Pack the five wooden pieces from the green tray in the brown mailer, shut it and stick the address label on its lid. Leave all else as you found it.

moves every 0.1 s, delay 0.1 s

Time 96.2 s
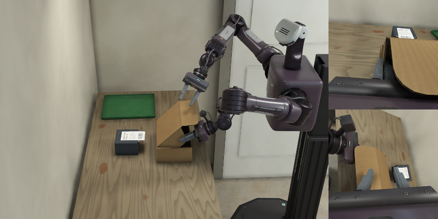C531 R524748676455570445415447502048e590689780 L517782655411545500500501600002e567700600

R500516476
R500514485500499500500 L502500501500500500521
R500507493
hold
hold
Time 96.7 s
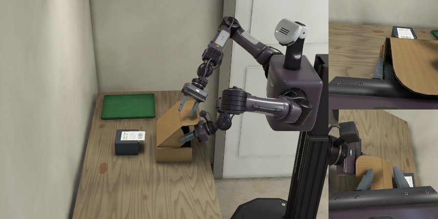C531 R523754668456571445415447499048e585690774 L518782655411545499500501600013e567700600

hold
R502500500
L504498500
L512494501500500499500
L520490501500500497500e502490507
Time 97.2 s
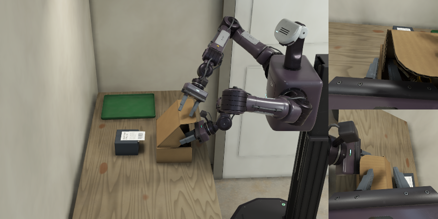C531 R523754668456571445415447499048e585690774 L520781655411546500500501600023e567700600

L525487501500499494500e504485505
L524487497501500493500e510485490
L515493485503501493500e519494459
L504500471504502493477e533504433
L497504466506503492500e549509422
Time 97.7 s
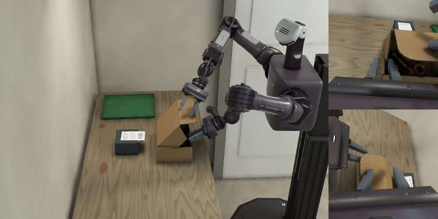C531 R523754669456571445415447499048e585690774 L528777648418557502501498600023e576695586

L493504467507504491500e559516425
L486503474509505489500e556527439
L468505487514507485500e535534462
L451508497517509481500e507523488
L444508501518510479500
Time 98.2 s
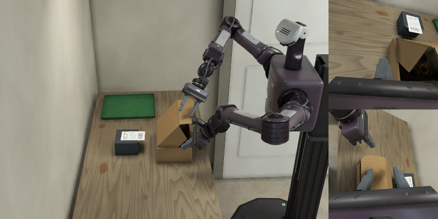C531 R524754668456571445415447499048e585690774 L514781637436573524508475596000e596707560

L445507504517510479500
L452507506516509480500
L457507508515508482500
L466510517515508482500
L476516530516508481500
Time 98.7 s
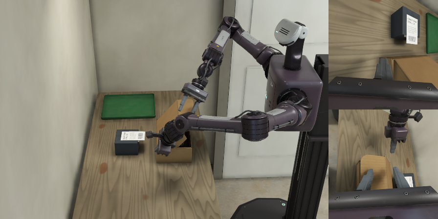C531 R523754668456571445415447499048e585690774 L487786642473578556508444582000e577710576

L485520540515508483500
L494522544513507485500
R502502501 L501520542510505488500
R504508501 L505517534505502494500
R505513501 L508512523502500498500
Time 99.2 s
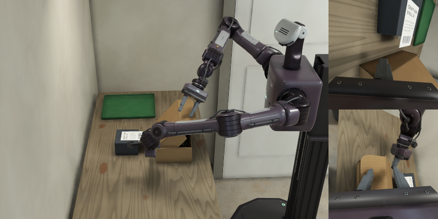C531 R523755668456571445415447499048e585690774 L484797662499569573500427569000e564723597

R503515501 L511506512
R500515500 L510501505
R498514500 L506500501
R496514500
R493514500
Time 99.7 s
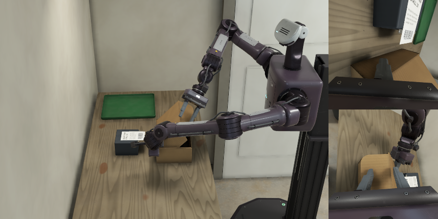C531 R524763668456571445415447499048e583693774 L487799667499568573499427568000e564725597

R493514500
R495514500
R497511500
hold
R499501500
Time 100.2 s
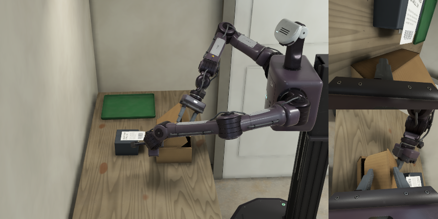C531 R521769668457571445415448499048e580697773 L487799666499568573499427568000e564725597

hold
hold
R499508500
R498517500
R500520500e494507495
R502520501
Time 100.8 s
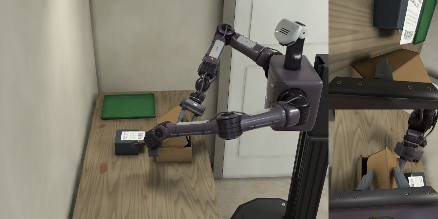C531 R521775668457571444415447499050e579699772 L487799666499568573499427568000e564725597

R504520501
R505520501500501498500
R504515501501501492500
R504511501501500485500
R502508500501500483500
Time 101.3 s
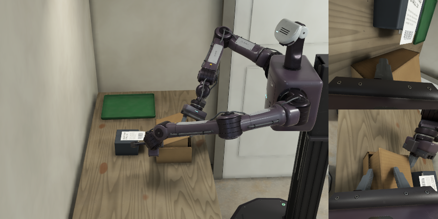C531 R524783668465575445410457499050e577702771 L487799666499568573499427568000e564725597

R502507500501501482500 L501498499
R502505500501501482500 L497488490
R503504500501500482500 L493477481500501501500
R503504500500500482500 L496471475498503505500
R502504500500500482500 L501471475496504509500
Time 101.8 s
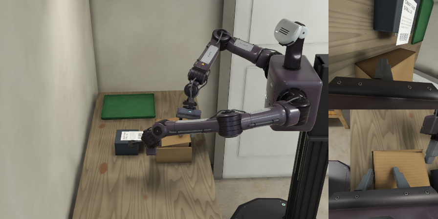C531 R525786668491583445401489499048e573704766 L485791659499569572503428569000e565720595

R502505500501500483500 L506477480494506513500
R501507500501500484500 L511485487493507515500
R501508500500500487500 L513489490493507516500
R501508500500500490500 L513489490494508516500
L513489491494508515500e514484485
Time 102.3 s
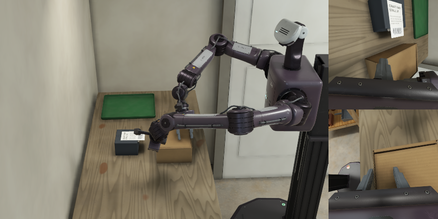C531 R525789668513583445401515499048e569708759 L490782651487575565531441574000e573710581

R502503501 L512490491493507515500
R503490501 L513490492493507515500
R504476502500500501500 L514491494493507515500
R503469505500500508500 L516492497493508516500e516499483
R503472510500500514500 L518493500494508516500e516502483
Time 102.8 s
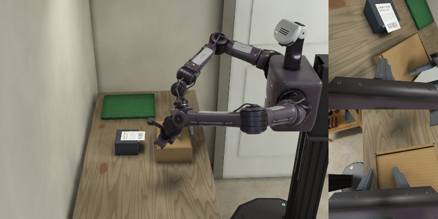C531 R525781669510583446401511499048e572703762 L496778647473576558557464574000e583704571

R503477512499500517500 L519494502494507515500e515503485
R502482512499500517500 L519496504493507515500e514506486
R501486510499500514500 L518497505493507515500e513508487
R501490507500500510500 L518498505494507515500e513505489
R501495503500500505500 L515498504495506512500e510502492
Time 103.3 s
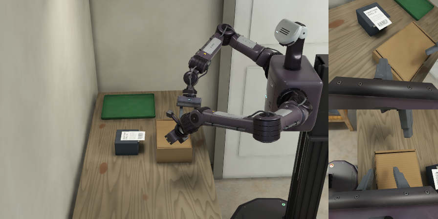C531 R526772674487583445401484499048e580698773 L506776648458573554573492568000e592706563

R501498501 L512498503496504509500
L507499502498502505500
hold
hold
hold
hold
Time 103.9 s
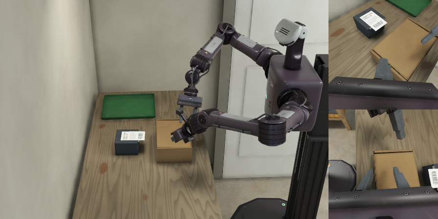C531 R526772674486582445401483499048e580698773 L509776649454571554576500565000e595707561

hold
R501500502 L501499501
hold
L500499501
R502499501
hold
R500499501499501500520
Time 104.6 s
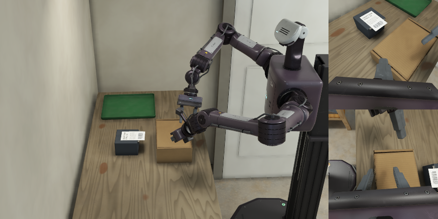C531 R526772675486582445401483499048e580698773 L509776649454571554576500565000e594707561

R495498500496507498500
R490497500493515495500
R486497501490520493500e501512508
R484497501487523493500e502514510
R482496501487525493500
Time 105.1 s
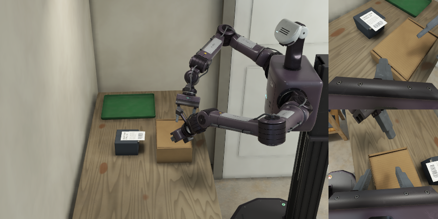C531 R522771675480578441403490520066e581701776 L509776649454571554576500565000e595707561

R483495501487525492500
R483496501487525492500
R482496501486525492500
R482497501486525492500
R482497502487525492500
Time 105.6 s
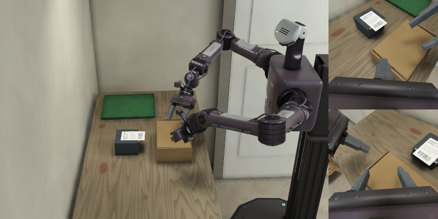C531 R510769675459565436427518566068e581711781 L509776649454571554576500565000e595707561

R482497503487525492500
R483497503487525492500
R483499503487524492500
R483500503487524493500e492508491
R484501503487525492500e491507489
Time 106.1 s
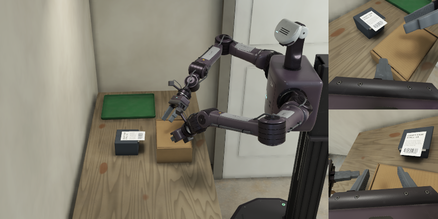C531 R500769677440558445468545583068e579717780 L509776649454571554576500565000e595707561

R484502503487525492500e490508487
R485503504487525492500e490509486
R485504504487525492500e489510484
R485505505487525492500e489509482
R486507505487525492500
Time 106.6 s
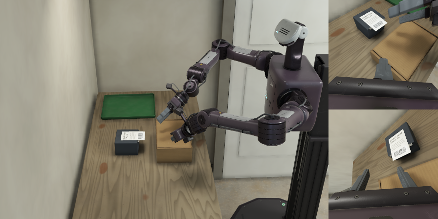C531 R491771679426556464516567573068e574721772 L509775649454571554576500565000e594706561

R487508504487525492500
R487508504487525492500
R488509505487525492500
R488509504487525492500
R488509504487524492500
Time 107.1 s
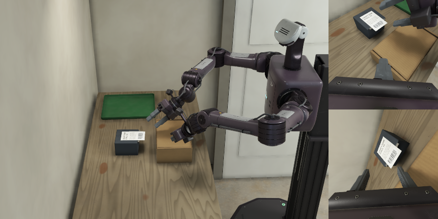C531 R483776681423562485554576537068e568729760 L509776649454571554576500565000e595707561

R489509504488523492500
R492507504490519494500
R495504503493514496500
R498502502496508498500
R501499501499502499500
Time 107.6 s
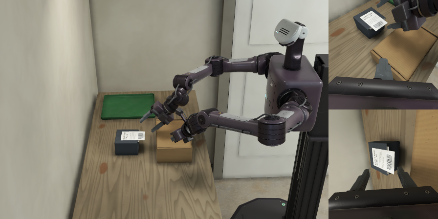C531 R477780682428569500569572501068e566733749 L509776649454571554576500565000e595707561

hold
hold
R495509501
R488517501500500501500
R487518501
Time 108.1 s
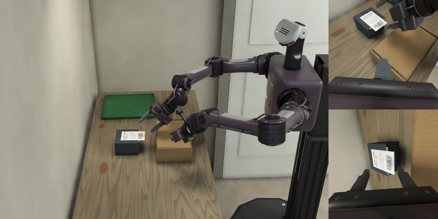C531 R476783683428569500569572500068e566735748 L509776649454571554576500565000e595707561

R489515500
R490512501 L502499501
R491509501
R495504501
hold
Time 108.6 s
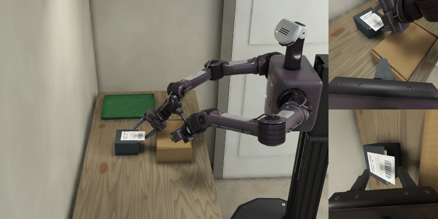C531 R469790683428569500569572500068e565736745 L509776649454571554576500565000e595707561

hold
R501499501500500500460
R501499501500500500460
R501499501500500500460
L501499501
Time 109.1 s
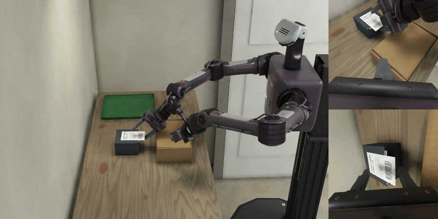C531 R469791683428569500569572500068e565736745 L509776649454571554576500565000e595707561

R502499501
R502499501500500500460
R499497501499501501460
R497500501500500500469
R500501500500500500500
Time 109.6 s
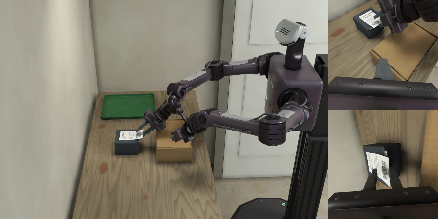C531 R469791683428569501569572500028e565736744 L509776649454571554576500565000e595707561

hold
R503498501
hold
hold
hold
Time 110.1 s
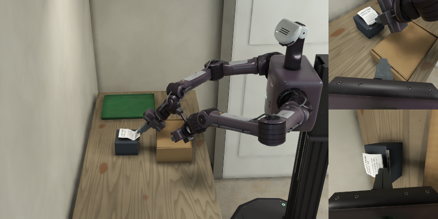C531 R468789682427568500568573499000e565736745 L509776649454571554576500565000e595707561

hold
R508494502e499495499
R513482502e499490501
R518466501
R524460501500498499500
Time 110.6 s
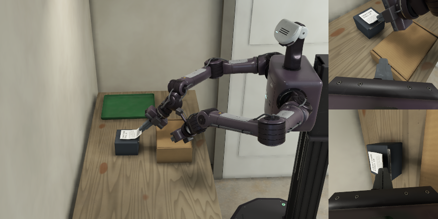C531 R473782683427569500569573500000e565733747 L509776649454571554576500565000e595707561

R526463503499493501500
R525472504498487502500
R519484506497484502500
R514494506497482503500
R512499505497481503500
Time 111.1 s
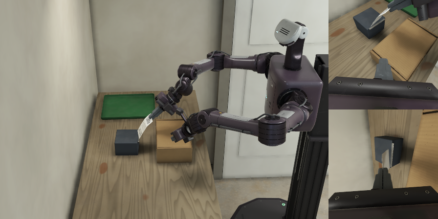C531 R483769684427566484565575511000e569730760 L509776649454571554576500565000e595707561

R511500504497481503500
R511499504497482503500
R512500505497482503500
R513500505497482503500
R513499505497482504500e515501520
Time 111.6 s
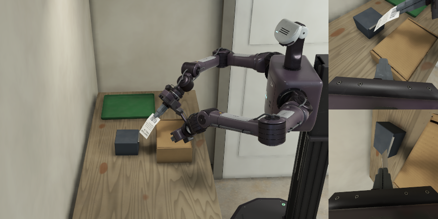C531 R490770686435560453552580530000e580734780 L509776649454571554576500565000e595707561

R512500505497482503500
R512500506497482503500
R513500506497482503500
R514499506497482503500
R514499505497482503500
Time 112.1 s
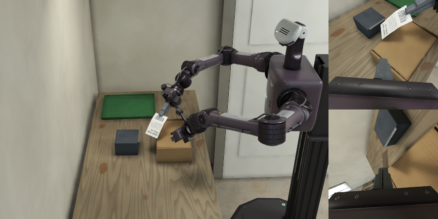C531 R496770689450554432536584540000e586735787 L509776649454571554576500565000e595707561

R513500505497482503500
R513500506497481503500
R514500507497481503500
R514499507497482503500
R514500506497482503500
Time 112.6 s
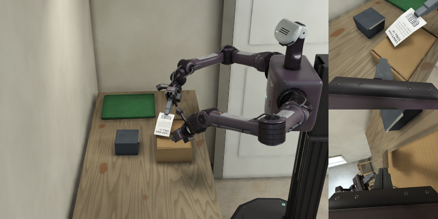C531 R503770692474547416516588545000e588734789 L509776649454571554576500565000e595707561

R515500506497482503500
R514500506498483503500
R511499506498486502500
R509499504498490501500
R506500502499494501500
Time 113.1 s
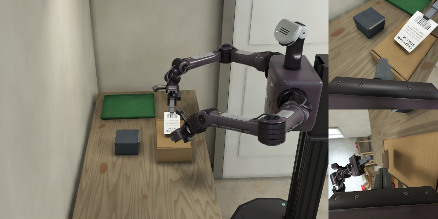C531 R510770695500542409497591542000e585731786 L509776649454571554576500565000e595707561

hold
hold
hold
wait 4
R501509500 L501501513501499501500
R501518501 L501504526502497502500
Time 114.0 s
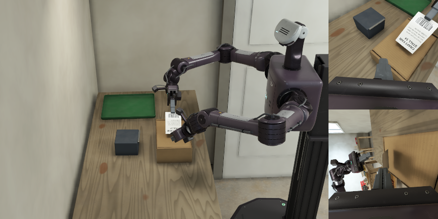C531 R510772695501542409496591542000e584731786 L509776651453570554576500565000e593707561

R500522503500500499500 L502506533503496502500
R500521503 L501506534503496503500
R501518501 L501508532502497502500
R502513500 L501509529e478500520
R502511500 L501511526501499501500e479500521
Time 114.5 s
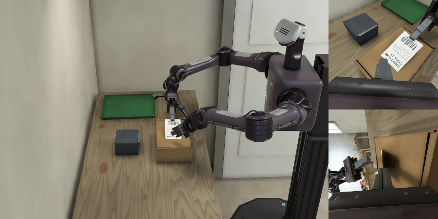C531 R510783696502542409497591542000e584735784 L510780669448566554572500570000e583708570

R501510500 L500513523
L500514515
R501501499 L500515508
L501515503
L501512500
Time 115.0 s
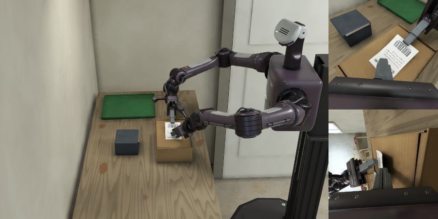C531 R510786696502542409497591542000e583736784 L509789676447566554571500570000e576711577

L501507499
hold
hold
R501500500501500500514
hold
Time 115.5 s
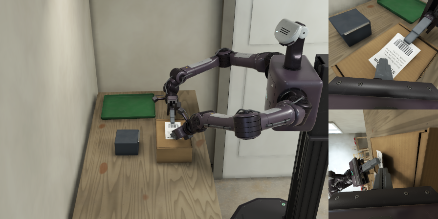C531 R510786696501543410497590543000e583736784 L509789677446565554571500570000e576711577

R501499499500500500500
hold
hold
hold
R501499502
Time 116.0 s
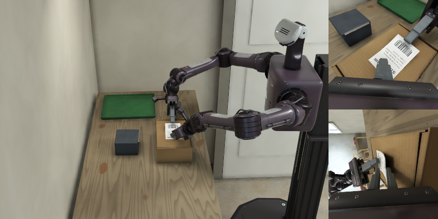C531 R510785696501543410497590543014e583736783 L509789677446565554571500570000e576712577

R501498508
R500497516
R500495520
R500491521500500501540 L502504499
R502480521502500503540 L502498500
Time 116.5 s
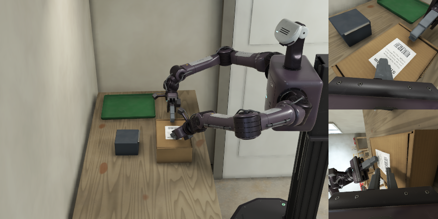C531 R510783704501543410496590542014e585734786 L509789677446565554571500570000e576711577

R505470521505499507540 L502493503
R508469522507497511540 L501492518
R510475524508497512526 L501497530
R509479524508497513500 L500505523
R508480523508497513500 L500508509
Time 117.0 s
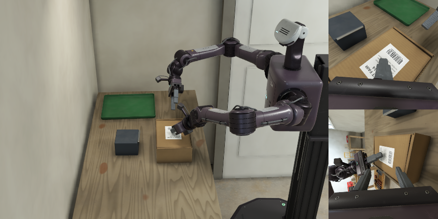C531 R513769717495554416478582553060e594723795 L509789686447566554571500570000e571711584

R507483517507497510500 L501506500
R505487511505498507500 L502502497
R503494505 L501498498
R501499501 L500493502e498492506
L499493517e492494516
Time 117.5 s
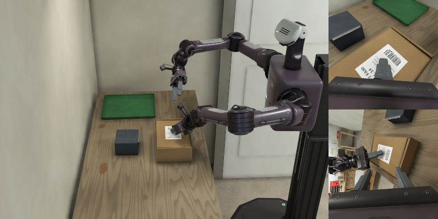C531 R515764723491559420467574558060e599719798 L509789686447566554571500570000e571712584

Re498495498 L500497529
L501505523
L500508509
L501505500
L502501497500500500540
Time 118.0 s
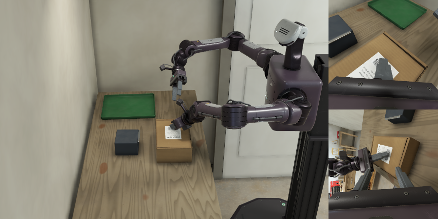C531 R515764723491559420467574558060e599718798 L509789696447565554571500570000e567711593

L502491496500500499540
L502479493500500499540
L505473480500500500540
L509474466500500500540
L510477459500500500540e525489466
